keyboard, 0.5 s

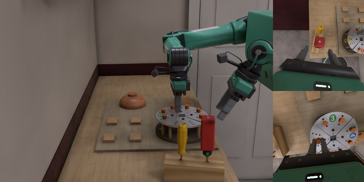R 153 486 1207, 0 100 0, 0 0 100, 17. L 250 384 924, -48 87 9, 19 0 98, 70. Base. Camera 635, -1 32 95, 100 2 0

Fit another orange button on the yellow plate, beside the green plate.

R> a3 f18 s8 x17
